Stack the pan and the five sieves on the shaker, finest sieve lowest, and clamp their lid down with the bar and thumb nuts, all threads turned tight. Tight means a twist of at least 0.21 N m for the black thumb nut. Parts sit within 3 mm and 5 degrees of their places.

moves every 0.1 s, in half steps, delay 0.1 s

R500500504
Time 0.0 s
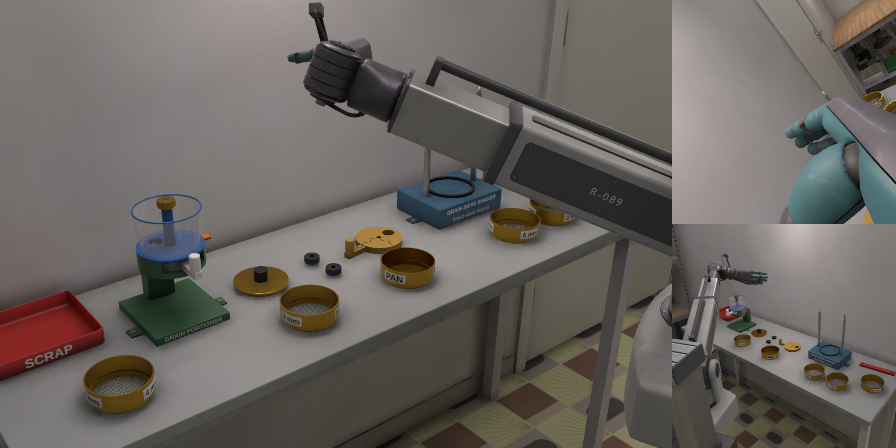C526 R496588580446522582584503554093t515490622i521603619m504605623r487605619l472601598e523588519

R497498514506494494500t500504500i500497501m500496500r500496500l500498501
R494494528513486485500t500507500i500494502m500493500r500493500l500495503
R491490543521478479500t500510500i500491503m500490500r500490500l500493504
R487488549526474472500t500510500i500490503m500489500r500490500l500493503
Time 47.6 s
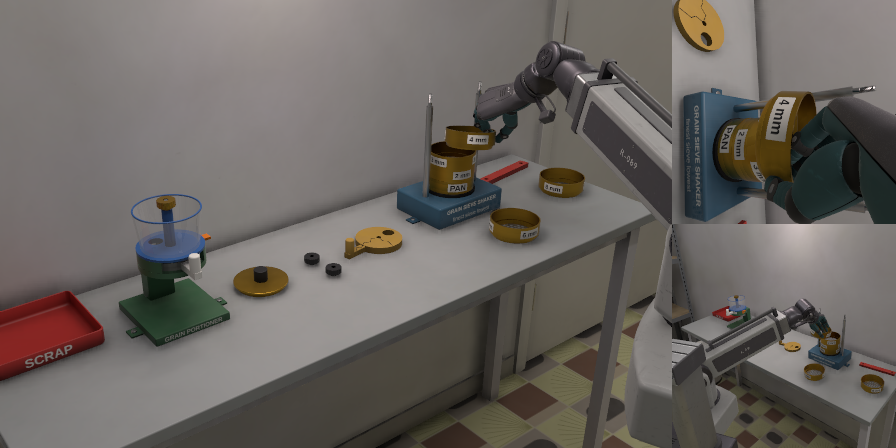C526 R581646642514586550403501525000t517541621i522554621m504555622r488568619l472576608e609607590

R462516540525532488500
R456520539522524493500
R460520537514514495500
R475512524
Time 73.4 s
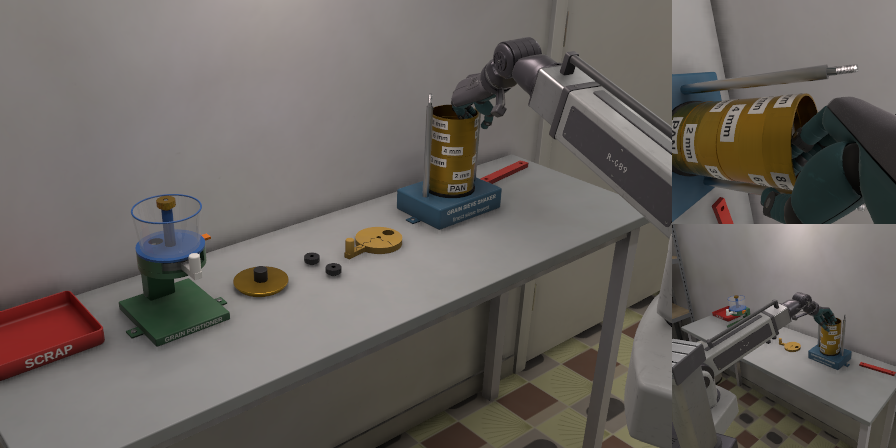C526 R573642651530582549413502550020t515530622i521565623m504565623r488566619l472572608e594604594

Rl500497500
R498496500t500498500i500501500m500501500r500501500l500499500
R498470500t500495500i500504500m500505500r500505500l500503500
R496446494500498498500t500492500i500507500m500508500r500508500l500507500
R484448463498490500500t500490500i500510500m500510500r500510500l500509499
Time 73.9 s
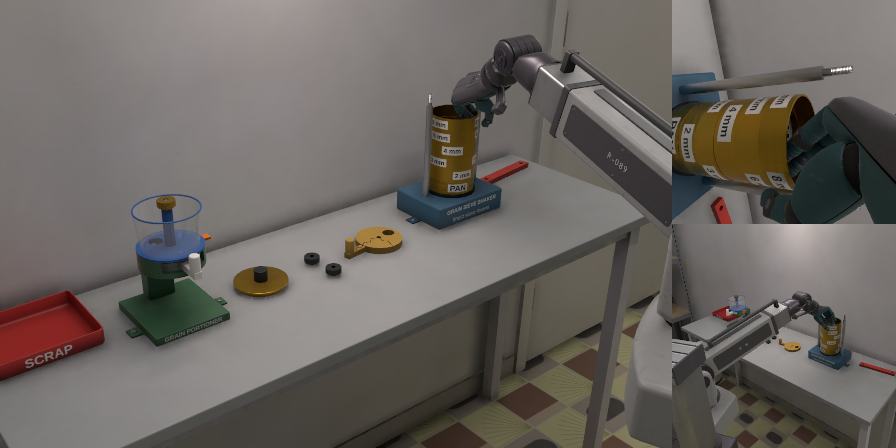C526 R573639651530582549413502550023t515529622i521567623m504567623r488567619l472570608e594602594

R470468430498480502500t500491500i500508500m500508500r500508500
R455492415498476500500l500504499
R443510415498474500500
R429524424496474502500t500499500
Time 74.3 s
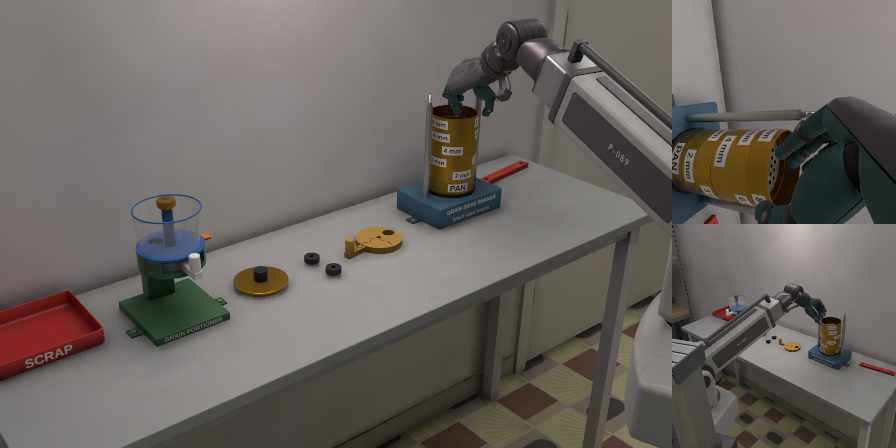C526 R567632638523582552408502539044t515518622i521577623m504577623r488577619l472579607e593596584

R422530435496474502500l501499500
R416534443498476500500
R413536447498476500500
R411538449498476500500
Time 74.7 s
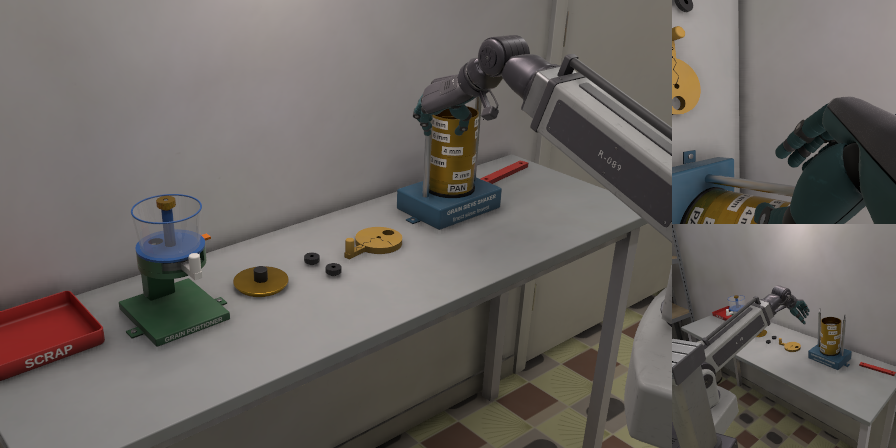C526 R550637624513583554402502521045t515517622i521577623m504578623r488578619l473579607e585601575

R411540451500476502500
R413542451502478502500
R413542451502478502500
R413542451502478502500
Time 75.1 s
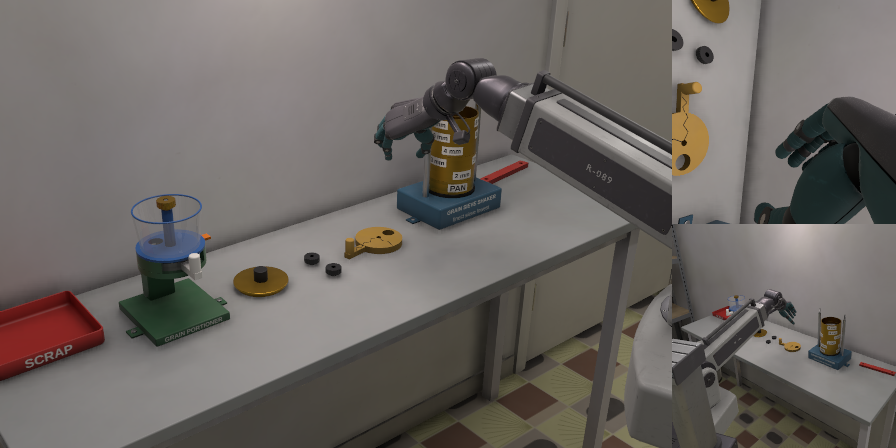C526 R531646613504583556400502504045t515517622i521577623m504578623r488578619l473578607e573607569

R415542451504478502500
R415542449504478502500
R415542449502478502500
R413542449502478502500
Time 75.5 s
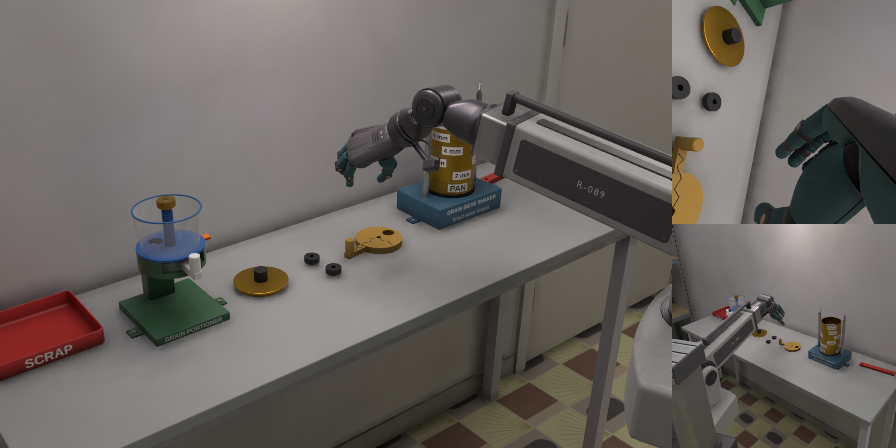C526 R512654602494581558401502488045t515517622i521577623m504578623r488578619l473578607e561615564

R415540449504478502500
R415540447504480504500
R415540447504480504500
R415542447504478502500
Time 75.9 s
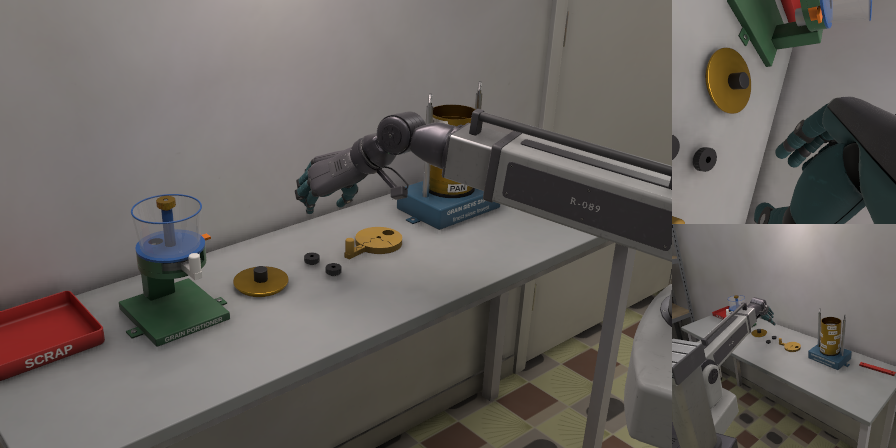C526 R493663591484579559404501473045t515517622i521577623m504578623r488578619l473578607e547622558

R417542449502478502500
R419546451502480504500
R423550455502482504500
R444548465502486502500
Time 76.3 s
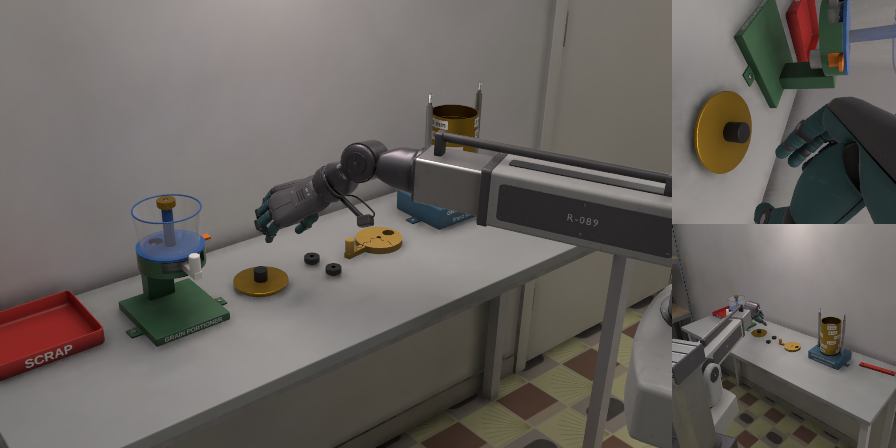C526 R475672580474577558409501459045t515517622i521577623m504578623r488578619l473578607e533631553

R467544480502490502500
R483528491
hold
R500500502498500500500
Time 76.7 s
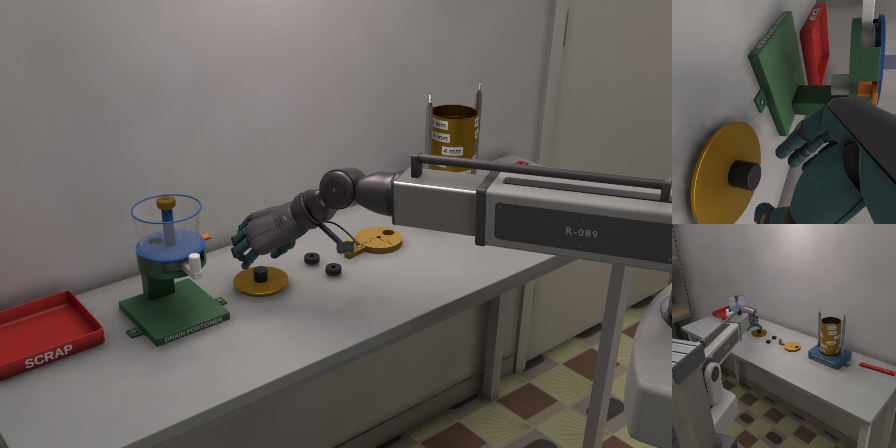C526 R466680574469576558412501452045t515517622i521577623m504578623r488578619l473578607e526638551

hold
R500504502t500502500i500496500m500498500r500498500l499497501
R502518504m500499500r500496500
R502532506t501510498i500492499m500497499r500496500
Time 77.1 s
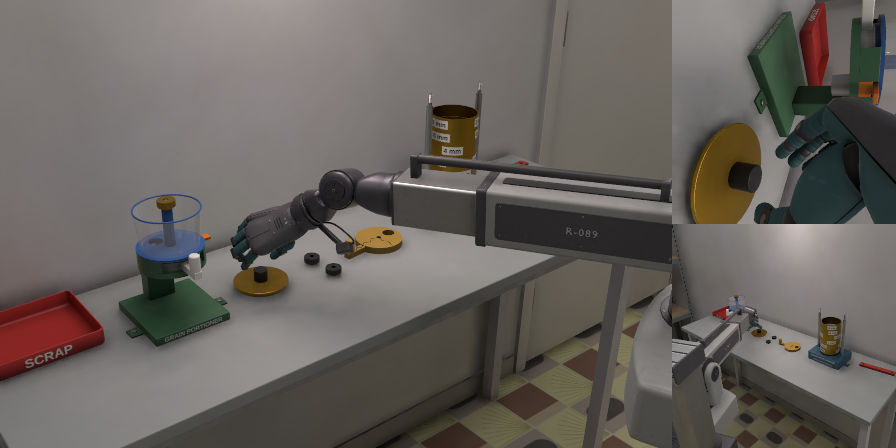C526 R466681574469576557412500452044t515517622i521576623m504577623r488578619l473578607e526639551

R502536506t500501500i500499500m500499500r500499500
R502530504t500502500i500499500r500499500
R500518502t500509498i500496499m500497499
R500506500t499500500i500501500m500498500
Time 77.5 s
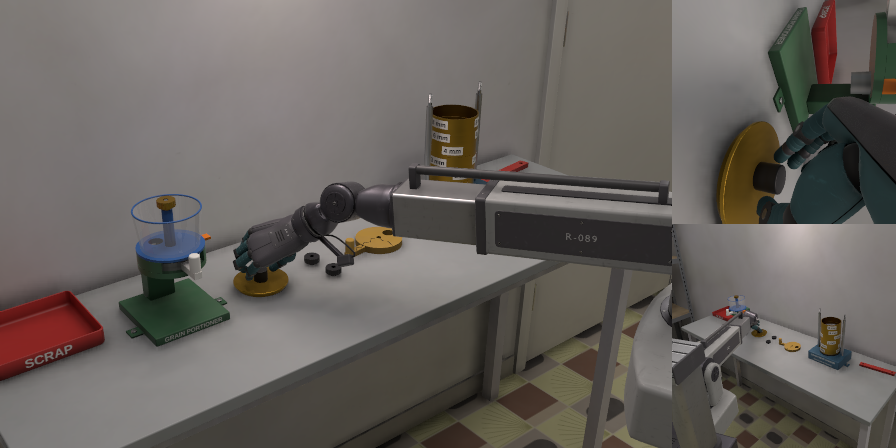C526 R466688575469576557412500452037t515522622i521572623m504575623r488575619l472575608e527644551

Rt500498500
Rt500495501i501504500
Rt500500501i501500500m500499500r500499500l500498500
Rt500505500i501496500m500496500r500495500l500495500
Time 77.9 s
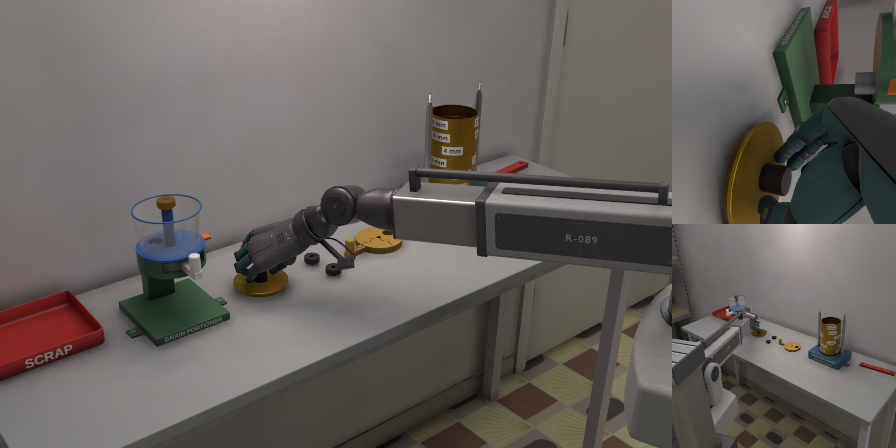C526 R466688575469576557412500452035t515523621i520571623m504573623r488574619l472575608e527645551

Rt500509500i500492500m500493500r500492500l500495500
R500502502t500505500m500491500r500495500l500494500
Rt500503500m500495500r500495500l500494500
Rt500499500i500499500r500496500
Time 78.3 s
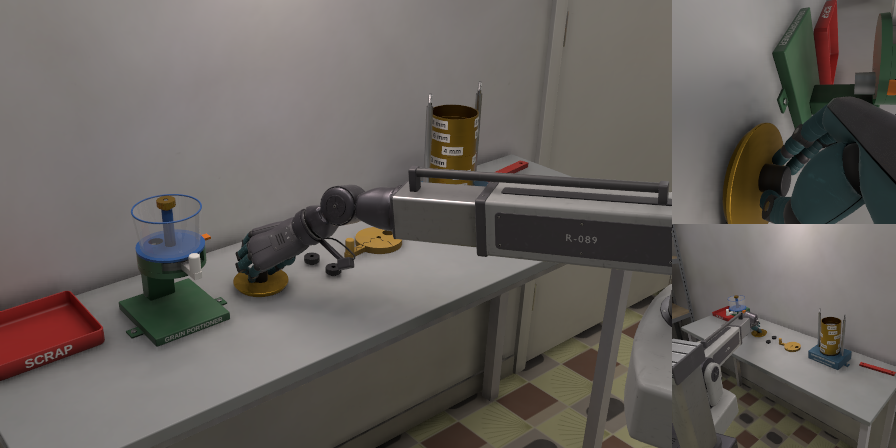C526 R466688575469576557412500452023t515528622i521566623m504567623r488567619l472569608e527645551

Rt501511496i500494499m500499499r500495500l501496500
Rt503523491i500488497m500496498
R500500502t504530487i500483495m500493497
R500486502i500483495
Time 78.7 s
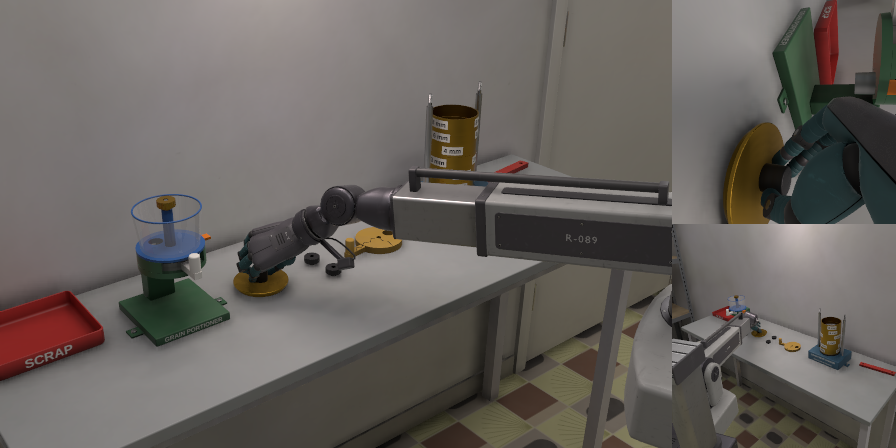C526 R466688575469576557412500452020t515530621i521566623m504565622r488562619l473564608e527645551

R498472502t503527488i499481495m500491497r500499500l500499500
R498466502t502522491i499482495m501491497
R500468502t501516494i499484496m501493498
R500480502t501518493
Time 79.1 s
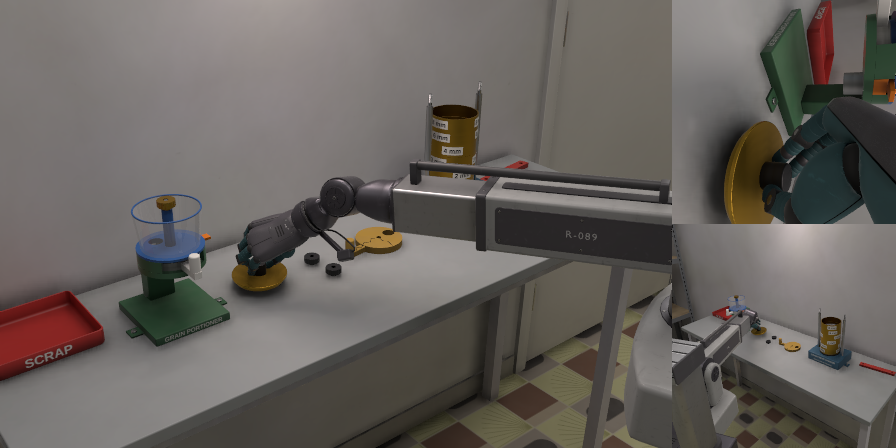C526 R466684575469576557412500452018t516533621i521567623m504565623r488561619l473563608e527641551

R500494502t501520492i499484496m500492497
Rt502521492i499483496
Rt502520492
R504496504t502519493i499484496m501493497
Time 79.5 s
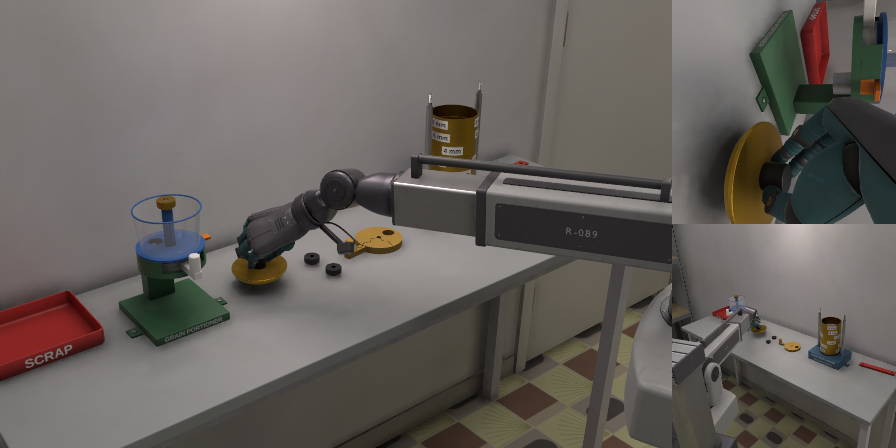C526 R466681575469576557412500452019t515532621i521566623m504565623r488561619l473562608e527639551

R517476511500506500500
R535456522500514500500t502517494i499486497
R556446535500522502500m500494498
R571446546498530502500i499487497
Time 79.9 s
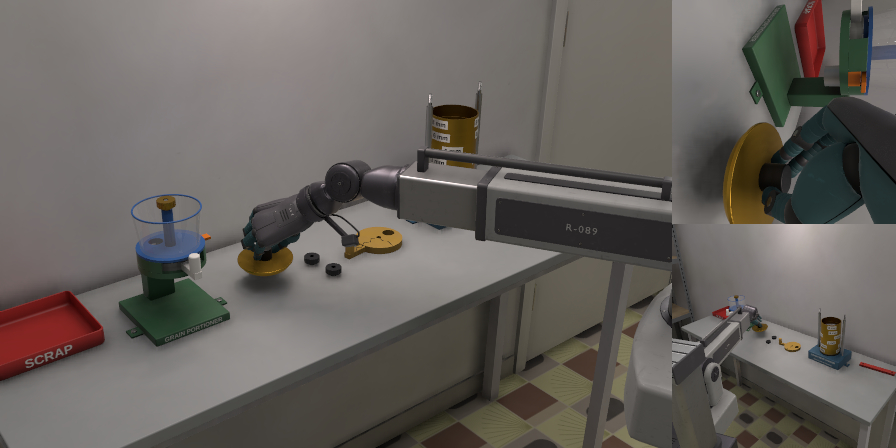C526 R470676577472576559410500456019t515531621i521566623m504565622r488561619l473562608e530635552

R577446551498532500500t502517494m500495498
R579448551500532500500t502516494i499488497
R581452551502534500500t502515495
R581452551502534500500
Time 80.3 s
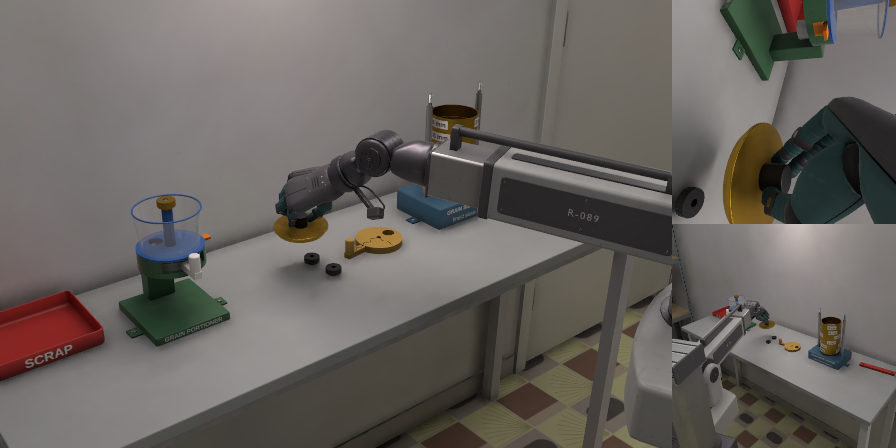C526 R487665587485576563403499478019t515531621i521566623m504565623r488561619l473562608e542625553

R581452551500534500500t502518494i499486497m501494498
R581452553500534500500t502519493
R581452553502534500500i500485496
R581452551502534500500t502518493i500486496m500494498
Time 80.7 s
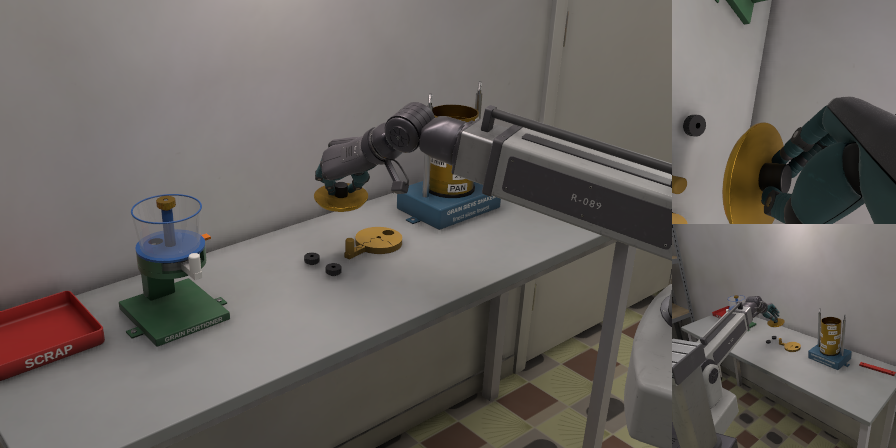C526 R506654598501577564400499503019t515531622i521566623m504565623r488561619l473562608e553617554

R581452551502534498500t501517494i499487497
R581452551502532498500
R583452551502532500500t502518493i499486497
R585454551502534500500
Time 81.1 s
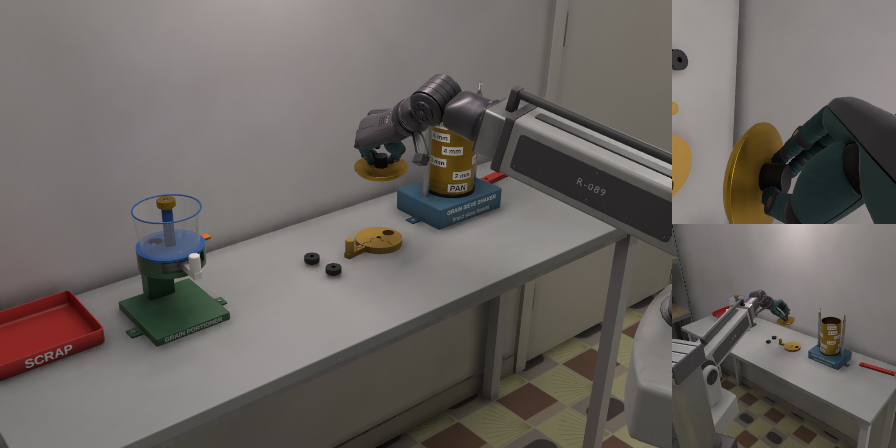C526 R524644609516576563404499527019t515531621i521566623m504565623r488561619l473562608e562609558

R585456551502532498500
R585460553502532498500t502516494i499487497
R585462553502532500500
R586464555502532500500t502515495
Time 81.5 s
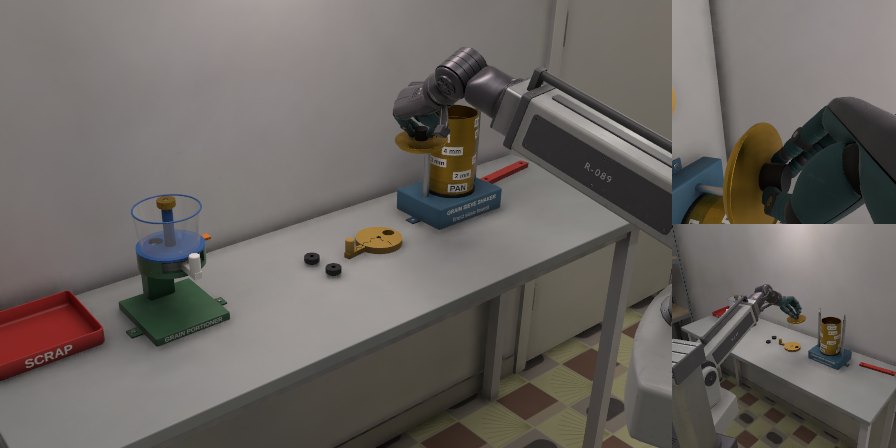C526 R544634619531576558413498549019t515531621i521566623m504565623r488561619l473562608e571602563

R584468559502532498500m500495498
R578470567502532498500i500488497
R561478580500534500500
R538484594500536502500
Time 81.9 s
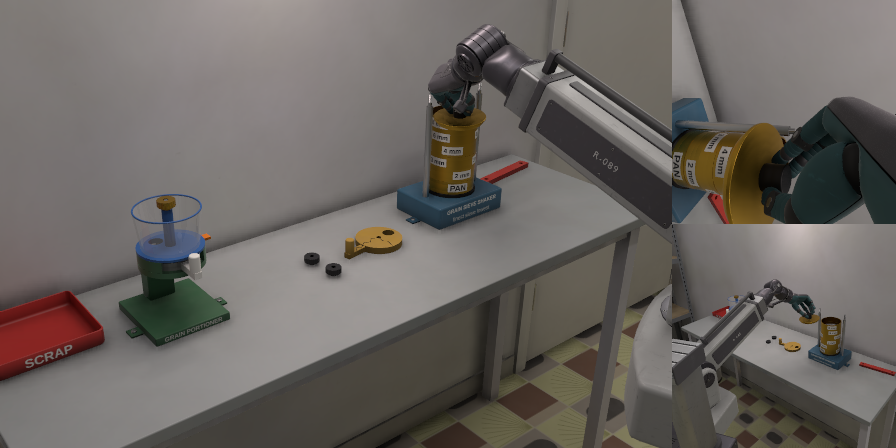C526 R563627631543575549427497568019t515531622i521566623m504565623r488561619l473562608e578596572

R504496602500534502500t502516494i499487497m501495498
R476510602498530502500t502518494
R465518580498518502500t502518493i499486496m501494498
R467522554500508502500
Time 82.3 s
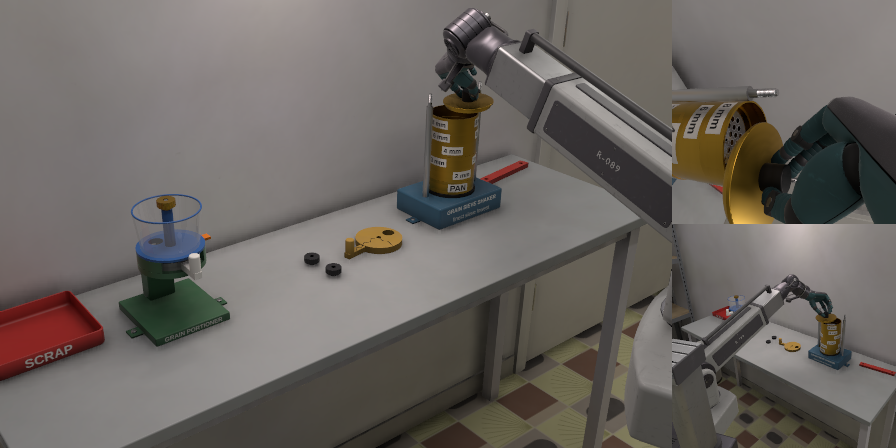C526 R566626651553577536446497584019t515531622i521566623m504565623r488561619l473562608e571593592

R480514527
Rt502519493
R498502502500500500500t502521492i499484496m500493497
Rt503522491
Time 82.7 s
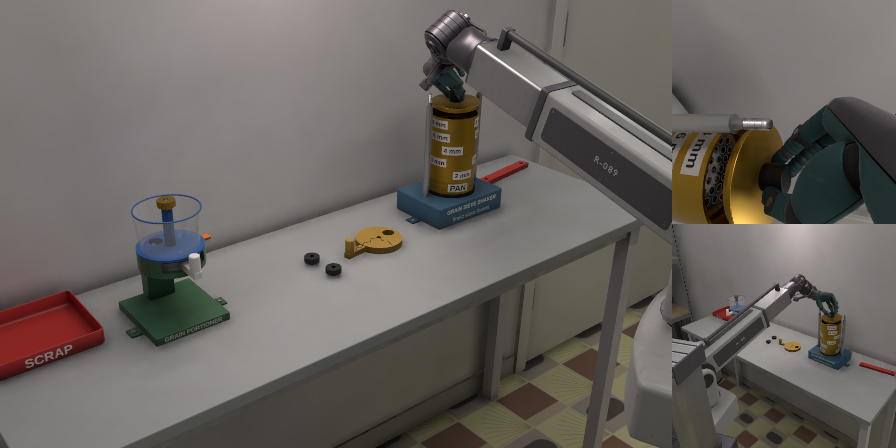C526 R562629659553578534450497586019t515531622i521566623m504565623r488561619l473562608e566595600

R498502502
R498512500496500502500t503521492
R498522500494500502500
R498522500496500502500
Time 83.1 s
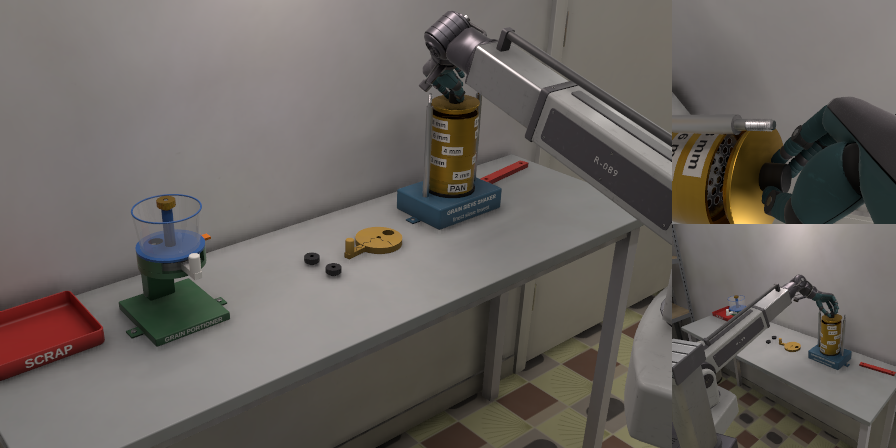C526 R562630659553578533450497586019t515532621i521566623m504565622r488561619l473562608e566596600

R498516500t502519493i499485496
R498508500
hold
hold
